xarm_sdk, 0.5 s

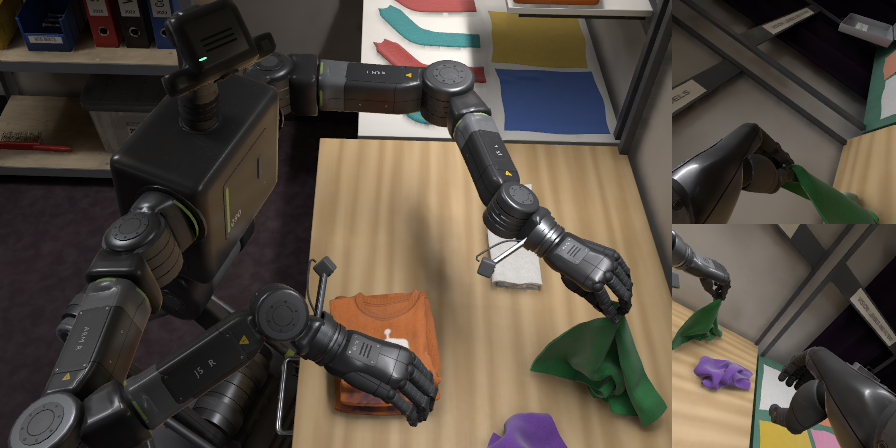R 477 -285 1081, 37 3 -93, 93 7 37, 34, tips 15 22 124, 21 71 125, 4 71 125, -13 72 122, -27 74 109. L 720 2 1037, 67 -5 -74, -65 46 -61, 0, tips 14 -39 125, 21 -52 126, 2 -52 126, -13 -47 122, -28 -49 109. Base. Camera 597 -815 2009, -26 63 -74, 92 38 0
right.set_servo_cartesian([476.8, -285.1, 1081.4, 158.2, -0.1, 94.1])
right.set_gripper_position(305)
right.move_thumb(15.2, 22.0, 124.0)
right.move_index(20.8, 71.4, 125.1)
right.move_middle(4.1, 71.4, 125.1)
right.move_ring(-12.5, 72.4, 121.9)
right.move_little(-27.5, 73.7, 109.3)
left.set_servo_cartesian([720.2, 1.8, 1036.8, -140.7, 15.9, -112.8])
left.set_gripper_position(0)
left.move_thumb(13.7, -38.9, 125.0)
left.move_index(21.2, -52.5, 126.3)
left.move_middle(1.9, -51.9, 126.3)
left.move_ring(-12.9, -47.1, 122.1)
left.move_little(-28.0, -49.4, 109.4)
base.move(0.0, 0.0, 0.0)

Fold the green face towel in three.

right.set_servo_cartesian([476.8, -285.3, 1081.3, 158.3, -0.1, 94.1])
right.set_gripper_position(303)
right.move_thumb(15.3, 21.9, 124.0)
right.move_index(20.8, 70.8, 125.1)
right.move_middle(4.1, 71.5, 125.1)
right.move_little(-27.4, 73.5, 109.3)
left.set_servo_cartesian([704.2, 23.7, 1136.4, -135.8, 6.9, -108.0])
left.move_thumb(22.1, -85.7, 95.7)
left.move_index(18.0, -24.0, 111.1)
left.move_middle(5.1, -36.7, 118.1)
left.move_ring(-12.8, -47.5, 121.9)
